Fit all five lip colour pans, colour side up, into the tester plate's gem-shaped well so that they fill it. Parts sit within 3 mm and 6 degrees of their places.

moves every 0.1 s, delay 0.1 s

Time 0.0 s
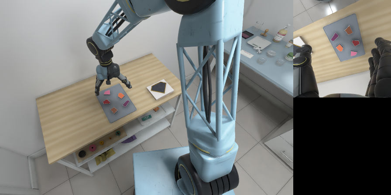C555 R451658379500600500401500487152t500408676i530590678m500590678r470590678e522518321

hold
Ri500503499r500503499
Ri500513494r500513494
Ri500520490r500520490
Ri500527483r500527483
Ri500521485r500521485
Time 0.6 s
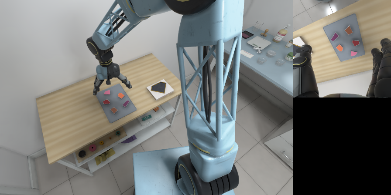C555 R451658379500600500401500487152t500408676i530606671m500590678r470606671e522518321

Ri500513490r500513490
Ri500507494r500507494
hold
hold
R500502501t500504500m500497500
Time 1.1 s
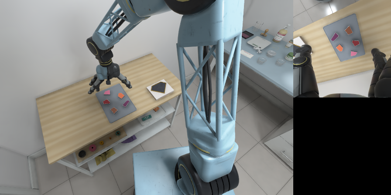C555 R451658379500600500401500487152t500407676i530624657m500590678r470624657e522518321

R500505504500501500500t500507500m500493500
R500508506500503500500t500510500m500490500
R500511507500504500500t500510499m500490499
R500511508500506500500t500509499m500490499
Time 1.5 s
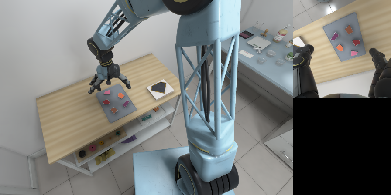C555 R451659380500600500401500489145t500415676i530625657m500582679r470625657e521519322

R499511509500509500500t500508500m500490500
R499511508500511500500t500507500m500490500
R499510508501512500500t500506500m500490500
R500510508501515500500t500507500m500489500
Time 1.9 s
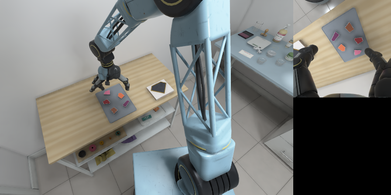C555 R450665383500600500400500501121t500425676i530625657m500569678r470625657e519522326

R500511507500517500500t500507500m500489500
R500511508500518500500t500508499m500489500
R500511509500519500500t500509499m500489500
R499511508501519500500t500509500m500489498
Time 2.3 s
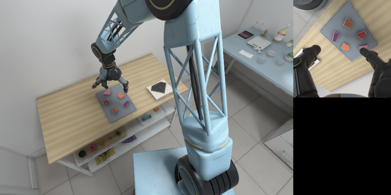C555 R450669387500600500403500526100t500433676i530625657m500556678r470625657e515524329

R500512508501519500500t500509500m500488492
R500511508500519500500t500509500m500489487
R500511509500519500500t500509500m500490485
R500511509500519500500t500509499m500491490
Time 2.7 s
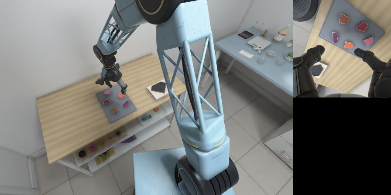C555 R450674391500600500415500553074t500443676i530625657m500540670r470625657e510527331

R499511508501519500500t500510494m500496495
R500511508501520500500t500511489m500497499
R500512507500520500500t500511485m500497500
R500512508500519500500t500510487
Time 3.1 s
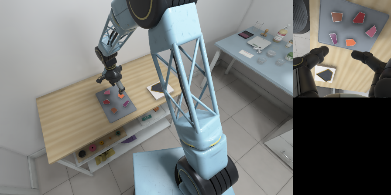C555 R450679395500600500434500575053t500456671i530625657m500532660r470625657e506530333

R499511508501519500500t500509493m500499500
R500511508501519500500t500501503i500497503m500492497r500497503
R499512508500519500500t500495504i500500501m500499500r500500501
R500512508500519500500t500498499
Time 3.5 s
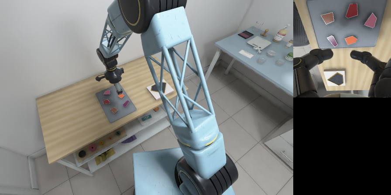C555 R449684398500600500459500591039t500467659i530625657m500528660r470625657e501533335

R500512508501519500500t500502497
R500512507501519500500t500504497
R500512508500520500500i500501499r500501499
R500512508500519500500t500503499
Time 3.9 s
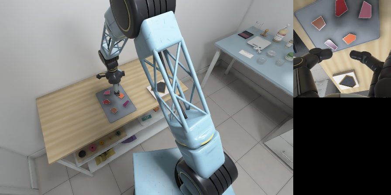C555 R449690401501600500487500599040t500466658i530624658m500529660r470624658e496537336

R499512507501519500500t500502500
R499512506501519501500r500502498
R500512507501519500500i500502498
R500512507500519500500
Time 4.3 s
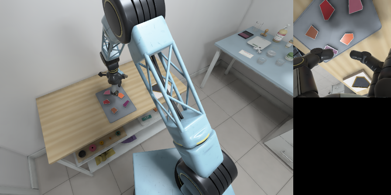C555 R449695405500600500517500599038t500468658i530623658m500529660r470623659e491541338

R499512506500519500500
R501512506501517500500
R500512505501515500500
R500512504500513500500
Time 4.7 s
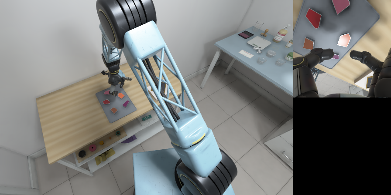C555 R449700407500600500544500590037t500468658i530623659m500529660r470623659e486546339

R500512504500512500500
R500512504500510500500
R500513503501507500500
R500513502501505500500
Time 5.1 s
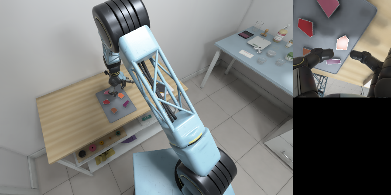C555 R449706409500600499560500580037t500468658i530623659m500529660r470623659e483550341

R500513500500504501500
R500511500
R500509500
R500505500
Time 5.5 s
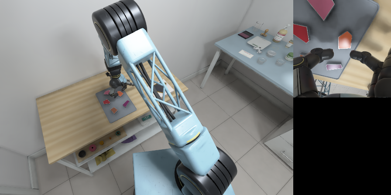C555 R449711410500600499564501577037t500468658i530623659m500529660r470623659e481553343

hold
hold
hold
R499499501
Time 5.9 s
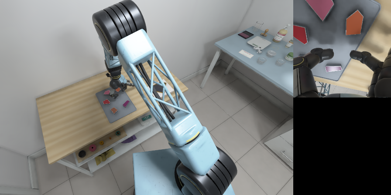C555 R449713410500600500564500577037t500468658i530623659m500529660r470623659e481554344

R497499505
R494499511
R491499517500499500500
R489499522500497500500
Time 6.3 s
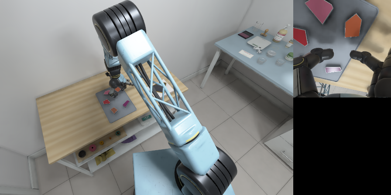C555 R447712412500600500564500577037t500468658i530623659m500529660r470623659e480555344

R487499525501497500500
R487502525501498500500
R491508518500498500500
R496514510
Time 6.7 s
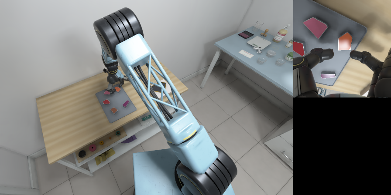C555 R442712422500600500561500579037t500468658i530623659m500529660r470623659e478562348

R498513504
R499510501
hold
hold
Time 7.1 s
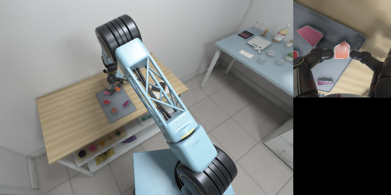C555 R440718425500600500560500580037t500468658i530623659m500529660r470623659e477567351

hold
hold
hold
R500501500
Rt500502500i500502498m500498500r500502498
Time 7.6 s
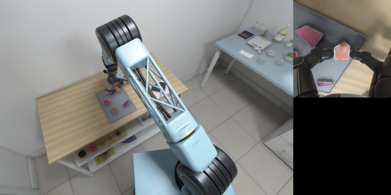C555 R441718425500600500560500580037t500468658i530623659m500529660r470623659e477567351

Rt500505500m500495500
Rt500505500
Rt500504500m500495500
Rt500500499m500499500
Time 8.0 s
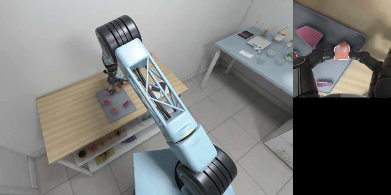C555 R440718425500600500560500580030t500472658i530622659m500525660r470622660e477567352

Ri500501499m500497499r500502498
Ri500499501m500497498r500499501
Rt500502499i500497502m500496498r500497502
Ri500497502r500497502
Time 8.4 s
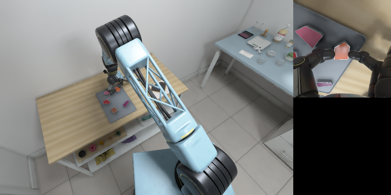C555 R440718425500600500560500580030t500471658i530621660m500524660r470621661e477567352

Ri500498502m500497499r500498502
Ri500494504r500494504
R500498500
R501490500i500496503r500496503
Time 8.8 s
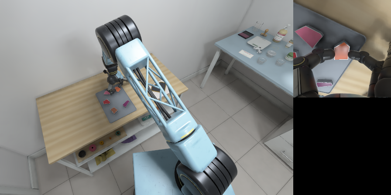C555 R440718425500600500560500580030t500471658i530615665m500524660r470615665e477567352

R503480500i500497502r500497502
R514473501
R528473503500498500500
R543482506500496500500
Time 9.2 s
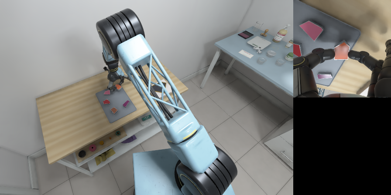C555 R445709425500600500560500580030t500471658i530611668m500524660r470611668e480562350

R551493507500494500500
R554499507499493500500
R555499507499493500500
R555500506499493499500
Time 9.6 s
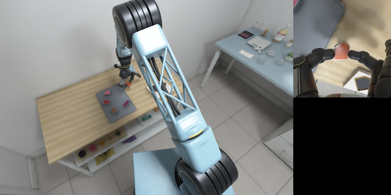C555 R466706428500600500552500585030t500471658i530610668m500524660r470610668e492554352

R555500506499492499500
R555500507500492500500
R555500507500493500500
R554499507500493500500
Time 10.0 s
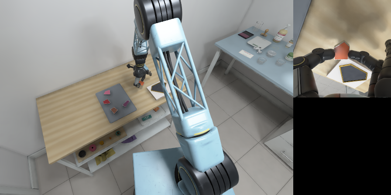C555 R490706431500600500542500591030t500471658i530610668m500524660r470610668e506551357

R554499506499493499500
R555500506499493499500
R554501506500493500500
R549501506500495500500
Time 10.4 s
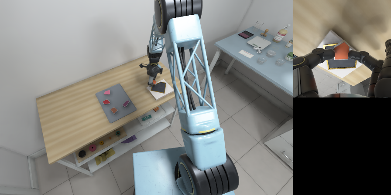C555 R513706434501600499532500595030t500471658i530610668m500524660r470610668e521549360

R542502505
R528505504500499500500
R516507502
R507505501
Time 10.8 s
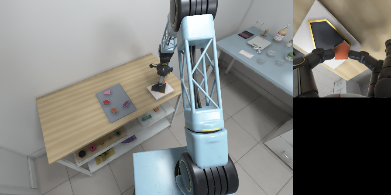C555 R528708436500600499528500596030t500471658i530610668m500524660r470610668e532549363

hold
hold
hold
R499502498
R498505497501500500500
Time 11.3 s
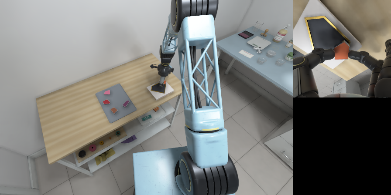C555 R530709437500600500528500596030t500471658i530610668m500524660r470610668e533550364

R497506496
R498505497
R499505498
R500505499
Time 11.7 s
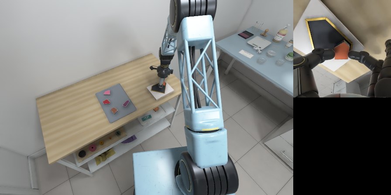C555 R529711435500600501528499596030t500471658i530610668m500524660r470610668e532551364

R500504500
R500503500
R501502502
R503501504
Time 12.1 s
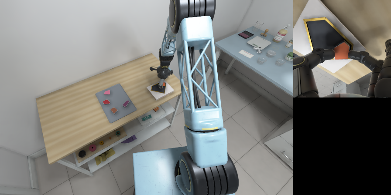C555 R529713435500600500528499596030t500471658i530610668m500524660r470610668e532552365

hold
hold
hold
hold
hold
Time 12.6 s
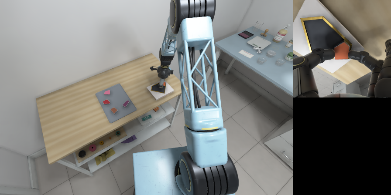C555 R530713436500600500528499596030t500471658i530610668m500524660r470610668e532553365

Rt500501500m500498500
Rt500499500m500499500
Rm500501500
hold
Rt500498500i500502499m500503500r500502499
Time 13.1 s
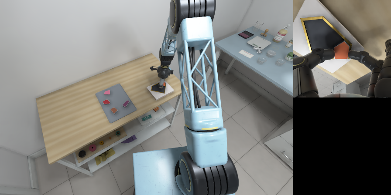C555 R530713436500600500528499596031t500470658i530610668m500524660r470610668e532553365

Ri500508495m500504500r500508494
Rt500499500i500510492r500510492
Ri500509493r500510492
Rr500507495
Rr500504497
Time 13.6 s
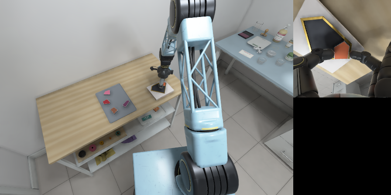C555 R530713436500600500528499596036t500469658i530618663m500528660r470620661e532553365

Ri500504496
Rr500501499
hold
Ri500505496
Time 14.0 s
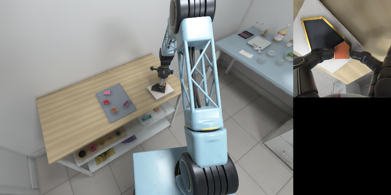C555 R530713436500600500528499596036t500469658i530621660m500528660r470624657e532553365

R499495500
R496486499i500503497
R485482497
R468485494500499500500
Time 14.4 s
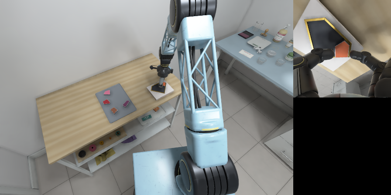C555 R528710436500600501528499596036t500469658i530625657m500528660r470625657e532551364

R454492492500498500500t500497500m500503500
R448498491500497500500
R446500491500496500500
R445501490499495500500
